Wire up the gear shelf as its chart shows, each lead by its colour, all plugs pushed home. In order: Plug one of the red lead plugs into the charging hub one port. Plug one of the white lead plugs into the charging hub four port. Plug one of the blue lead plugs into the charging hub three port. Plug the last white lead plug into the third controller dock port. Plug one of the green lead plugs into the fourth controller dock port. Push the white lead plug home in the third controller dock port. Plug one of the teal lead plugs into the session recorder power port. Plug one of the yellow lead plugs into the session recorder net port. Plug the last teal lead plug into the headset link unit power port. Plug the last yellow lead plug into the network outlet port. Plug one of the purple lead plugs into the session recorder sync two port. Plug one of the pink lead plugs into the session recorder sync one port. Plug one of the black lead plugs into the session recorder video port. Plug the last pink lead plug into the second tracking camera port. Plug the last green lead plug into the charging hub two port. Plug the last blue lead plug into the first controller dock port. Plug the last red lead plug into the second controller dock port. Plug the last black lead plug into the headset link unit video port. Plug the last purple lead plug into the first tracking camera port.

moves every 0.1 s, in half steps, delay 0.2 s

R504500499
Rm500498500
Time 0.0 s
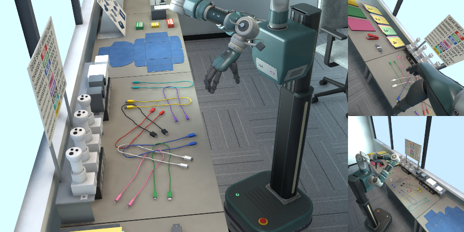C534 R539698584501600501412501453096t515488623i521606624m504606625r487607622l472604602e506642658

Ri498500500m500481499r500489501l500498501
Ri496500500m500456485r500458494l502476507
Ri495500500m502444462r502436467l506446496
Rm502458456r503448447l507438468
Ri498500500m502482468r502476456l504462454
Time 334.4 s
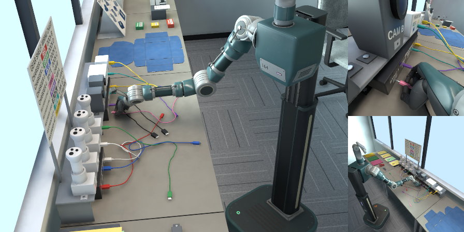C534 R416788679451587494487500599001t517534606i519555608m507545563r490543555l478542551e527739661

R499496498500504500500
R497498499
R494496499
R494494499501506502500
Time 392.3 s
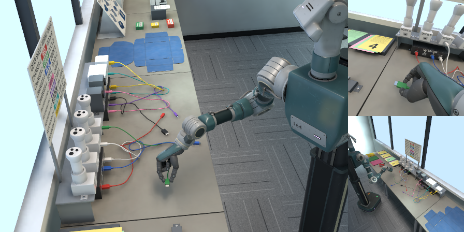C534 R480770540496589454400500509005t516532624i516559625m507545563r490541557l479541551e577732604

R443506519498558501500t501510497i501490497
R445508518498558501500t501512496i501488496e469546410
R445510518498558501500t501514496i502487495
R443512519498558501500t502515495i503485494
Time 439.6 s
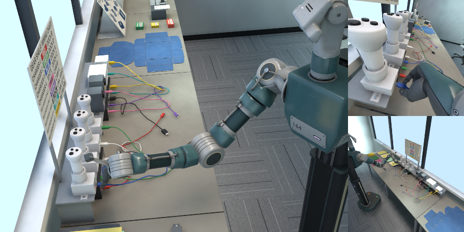C534 R425755522457590503506500600004t516532625i516557625m507545563r490543556l478542551e519729530

Rt502514496i502486495
R497498499t503515495i503484494
Rt504517495i503482493
Rt504517494i503481492
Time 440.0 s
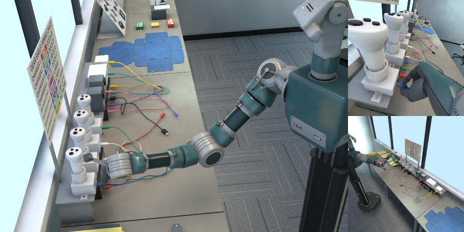C534 R425755522457590503506500600003t515533624i516557625m507545563r490543556l478542551e518728530

hold
Rt504519493i504479491
R497498499499502503500t505520493i505478490
R496498501499504503500
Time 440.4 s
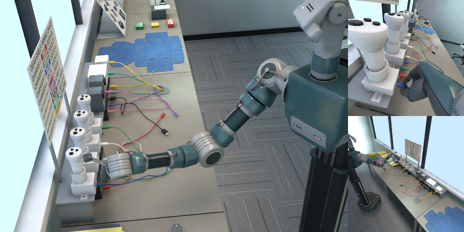C534 R425755522458590503506500600002t515534624i516557625m507545563r490543556l478542551e518728529

R494498499501504502500t505521493i504477490
R493498500500504500500t505521492
R492498498t506521492
R493496500i503478490
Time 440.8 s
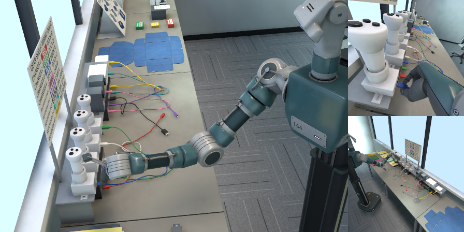C534 R424755522457590504508499600002t514534624i516557625m507545563r490543556l478542551e518728529

hold
Rt508519493
hold
hold
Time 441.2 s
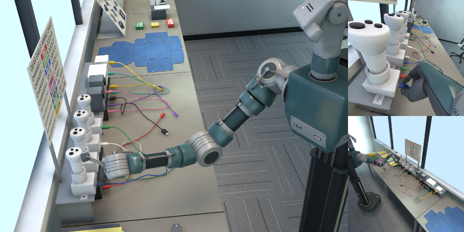C534 R424755522458590504509500600002t513534624i516557626m507545563r490543556l478542551e517726528

R496500498
R493500497t508521492i504476489
R492498498499502503500
R490498499
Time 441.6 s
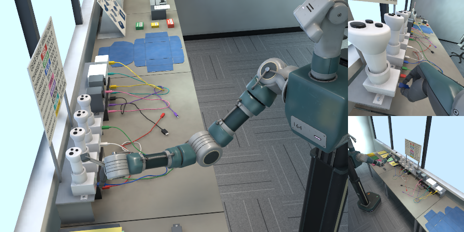C534 R423755522458591504509500600002t514534624i516557625m507545563r490543556l478542551e517726528

R487498499499504503500t509521492
R489498498501506502500
R489496498501508502500
R492498498498508501500
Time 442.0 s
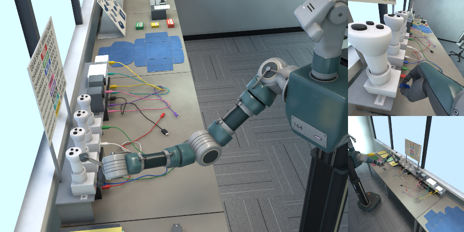C534 R422755522457590505512500599002t514534624i517557626m507545563r490543556l478542551e515725527

R490498499498508501500
R490498499499508503500
hold
Rt509521492
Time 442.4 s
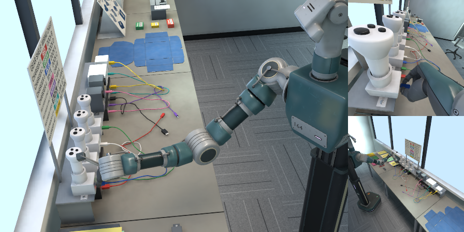C534 R422754522458590508518500598001t515535624i517557626m507545563r490543556l478542551e513722525

hold
hold
R493502500500494500500t508523491i504472486
R492504498500492500500t500520491i503478488
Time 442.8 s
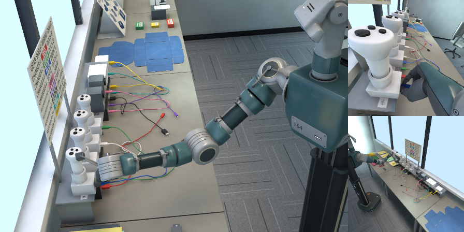C534 R421754522457590509519500598000t518540622i518553624m507545563r490543556l478542551e513721525

R490504499501498502500
R490502499501504502500
R493504497500508500500
R494502499498508501500
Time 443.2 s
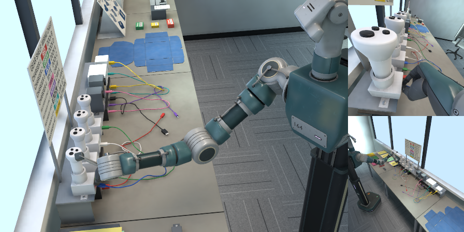C534 R420754522457590508517499598000t513541622i517553624m507545563r490543556l478542551e512720525

R493502497498508501500
R492502498499508503500
R492502498499508503500
R490502499498506501500
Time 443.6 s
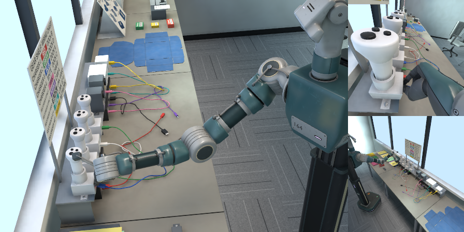C534 R420754522458590511524500597000t512542621i517554625m507545563r490543556l478542551e511717523

R490502499500504500500
Rt505516493i504476488
hold
R492500498t506516493
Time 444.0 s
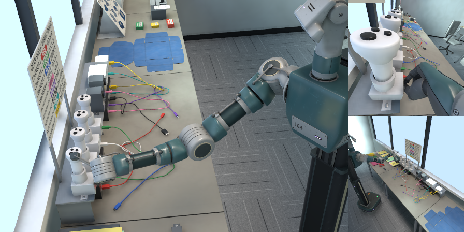C534 R419754522459591513529499596000t512545620i517552624m507545563r490543556l478542551e509713521

Rt506516493
Ri505475487
R502500499500500500500t506517492
hold
Rt506516492i505477488
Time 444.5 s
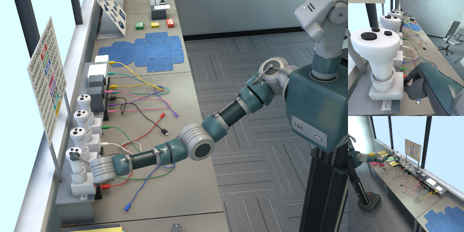C534 R419754522459590513529499596000t512546620i517552624m507545563r490543556l478542551e509713521

hold
Rt506515491i506478488
Rt506514492i506479489
R503496501t504503497i503491496m500500502r500499502l500499501
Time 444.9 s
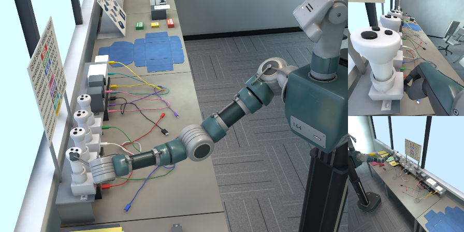C534 R419754522460591513529499596000t511545620i517551624m507545563r490543556l478542551e509714521

R506496501t503487502i501509501m500499504r500499504l501499503
R508496502t503479503i500520503m500499510r500499506l501498508
R511492502t501480503r500499505
R521480503498496501500t502485503i498513502r500500502
R531474503498488501500i499503500m500500503r500500502l500500502
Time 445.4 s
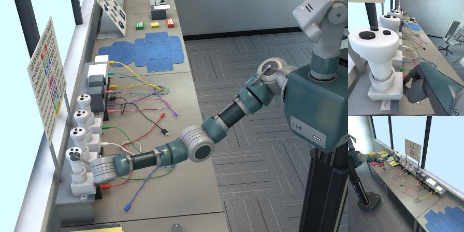C534 R420754522460591513529499596000t513536621i518558625m507544568r490542560l479540554e510715522

R543484507501470502500t502498501i499499499r500500502
R550502510501454502500t500502501
R543520510501446502500t500503500r500500502
R532532508501444502500t500503500
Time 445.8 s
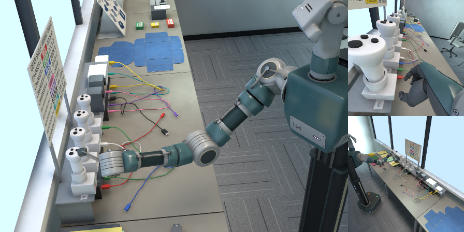C534 R426750523458590508518500598020t514522624i516570627m507544574r490541564l479539559e516725527

R526536507501442502500i499499500r500499501
R524534508501442502500r500499501e551540584
R526534507499442503500e549530588
R527532508498442501500e548520586
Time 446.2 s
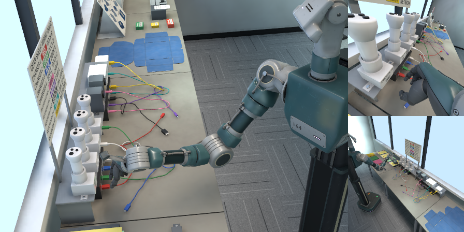C534 R433756524458590491477499597016t515525624i516569626m507543574r490541565l479540559e529740541

R527530508498442501500t500501500e545512585
R526528507498442501500e539504587
R526530507498442501500e534494588
R524532508499446503500e527486583
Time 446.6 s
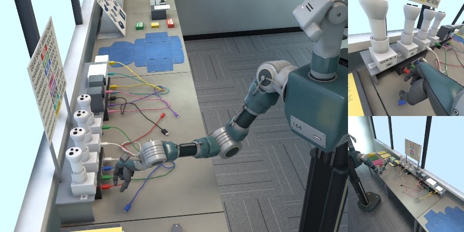C534 R438764525465590473438499579016t515525624i515568626m507543574r490540566l479540559e540745560

R519542507498454501500
R515548504500466500500
R508542502500482500500
R506532498500492500500
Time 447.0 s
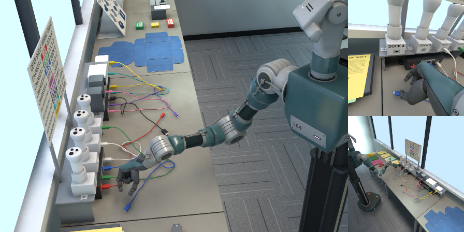C534 R444771526478589461413499549015t515526624i515568626m507543574r490540566l479540559e546743577

R503518498
R503508501
hold
hold
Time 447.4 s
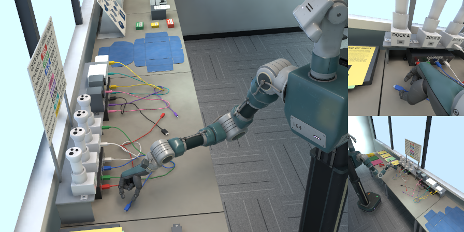C534 R445779526482589459408500540015t515526624i515568626m507543574r490540566l479540559e548742580

hold
R503512501
R501524502
R501530497500502500500
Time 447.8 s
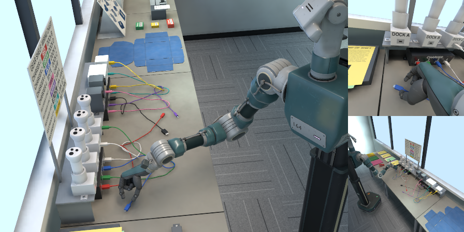C534 R445779526481589459409499540015t515526624i515568626m507543574r490540566l479540559e548742580

R498528494
R500524493
R499516496
hold
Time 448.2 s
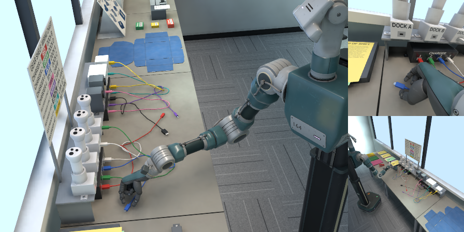C534 R444786526481589459409500541015t515526624i515568626m507543574r490540566l479540559e549744577

hold
R503502501t500501501i500495500
R504500502t500503500i500493499
Rt500504500i500492499
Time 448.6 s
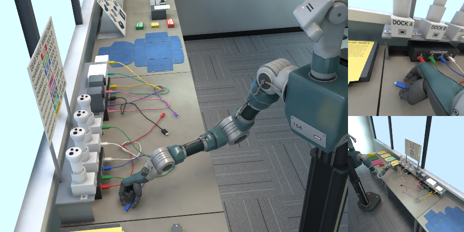C534 R444787526481589459409500541015t515526624i515568626m507543574r490540566l479540559e549744576

R504500502t500505500i501493500
hold
R503498501499498503500t499504500i501495500
Rt499505500i501493500
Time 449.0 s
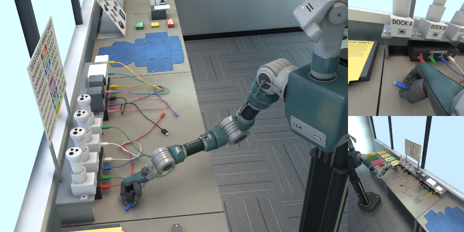C534 R444787526481589459409500541007t516529624i516559626m507543574r490540566l479540559e549744577

R503496501500500500500t499503500i500495500
R503488501t500507498i501492497m500500499r500500499
R502476499t500514496i502486494m500500497r500500497l500500497
R502450499t501512496i502490495
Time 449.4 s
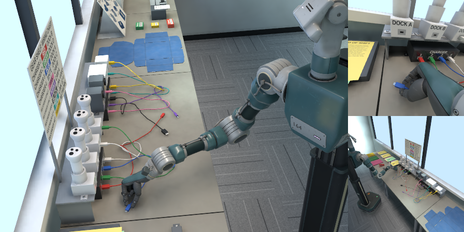C534 R445787526481589459409500541005t515530625i516556627m507543574r490540566l479540559e549744577

R503432501t501509497i501492497m500500497r500500497l501500497e486486519
R503446501m500500497r500500497l501501498e487486516
R502472499m500500497r500500497l501501498
Rm500500497r500500497l500500498
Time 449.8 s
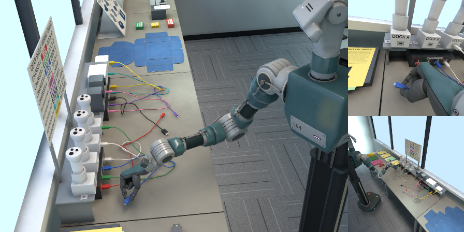C534 R444776526481589459409499541003t515531624i516556626m507544571r490540563l479540556e548742579

Rm500500497r500500497l500500498
hold
Rm500500497r500501498l500501498
R503492501501502502500
R503470501500510500500
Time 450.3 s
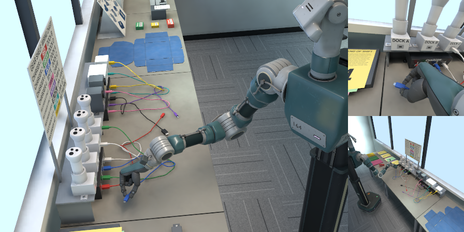C534 R444774526481589459409500541003t515531624i516556626m507544567r490540559l479540553e547741580

R503448501497520499500t502508498m500501498r499501499l500501499
R499450498498536501500
R497466495498550501500
R496476493497556502500t501510497i502490496r500501499e489520426
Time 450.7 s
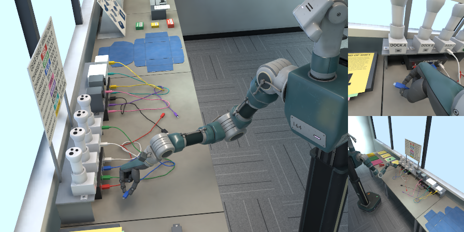C534 R444769526478589460412500547004t515531624i516556626m507544565r490541557l479541552e546742578

R496480493497558502500t501512496i502488495m500500499e483512425
R495478496498558504500t501514496i502486495r500501499e478506421
R496476493498558504500t502516495i503485494r500501499e474500418
R497476492499558503500t502518494i503483493e468494420
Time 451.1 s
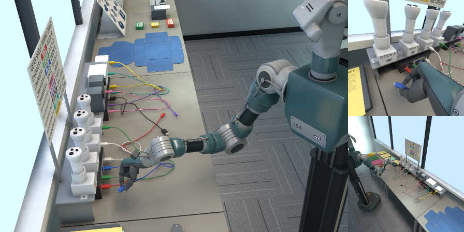C534 R442763526463588469437500577004t516531624i516555625m507545563r490542556l478542551e544746563

R496476493499556503500i503482492
R491478494499550503500
R484482494499542503500t502515495i503485494
R473488496501530502500t502514496i502487495l500500499
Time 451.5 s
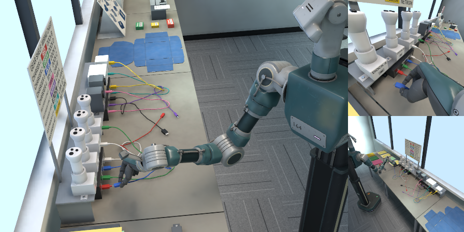C534 R440758525451586487474500597003t516532624i516555625m507545563r490543556l478542551e538745546

R466496496501516502500t501508498i501493497
R474498498500506500500
R487498499
hold
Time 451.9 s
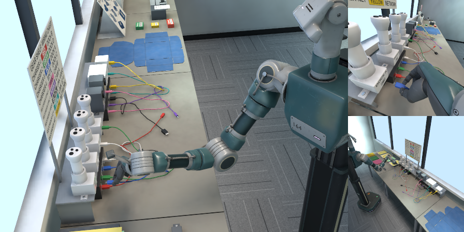C534 R434755525448586499497500600004t516532624i516555625m507545563r490543556l478542551e531740536

hold
hold
R490498492501512504500
R478498486501522504500
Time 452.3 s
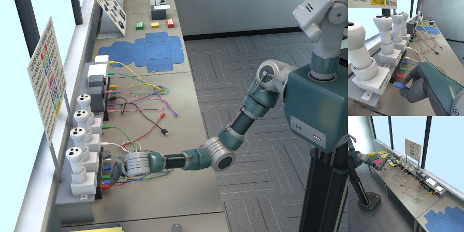C534 R432755525448586499498500600004t516531624i516556625m507545563r490543556l478542550e529739535

R480498484501518504500
R489498491499510503500
R496498498
hold
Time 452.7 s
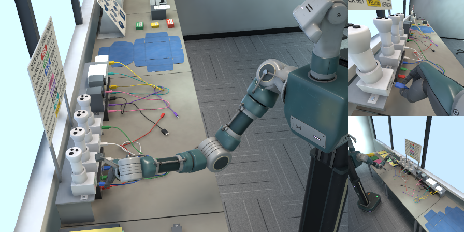C534 R428755522446584505509499600004t516531624i516556625m507545563r490543556l478542550e525735530

hold
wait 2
R500498500
R497498499
R494498499
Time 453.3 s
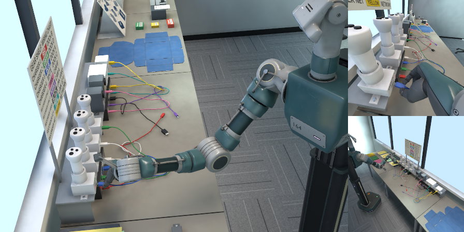C534 R428755522446584506510500599004t516531624i516556625m507545563r490543556l478542550e524734529

R494498499
R494498499t503508498i501492498
Rt504510498i502489497
R497498499t503508498i501491497
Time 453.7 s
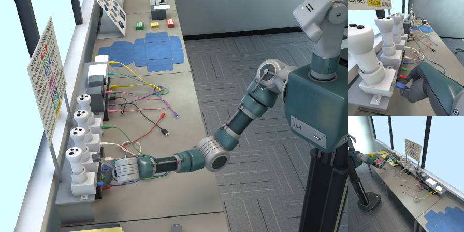C534 R426755522446584506510500599004t515532624i516556625m507545563r490543556l478542550e523733529

Rt504509497i502489496
Rt503511497i502487495
Rt504513496i503486495
Rt504515496i503484494
